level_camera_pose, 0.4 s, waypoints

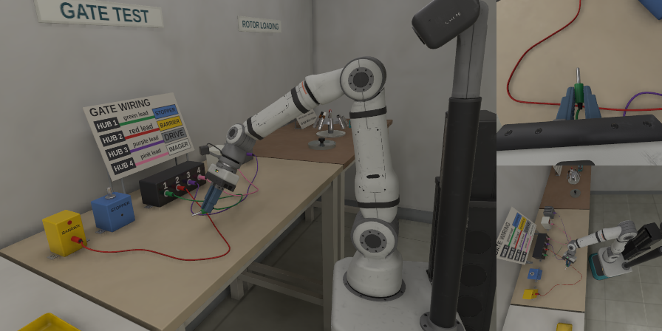R -150 396 922, -50 81 -30, -50 1 86, 13. Base. Camera 463, -2 29 96, 100 8 0
R463599480450581470450501586013 B500500500

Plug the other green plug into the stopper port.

R443599479441580497493499600000
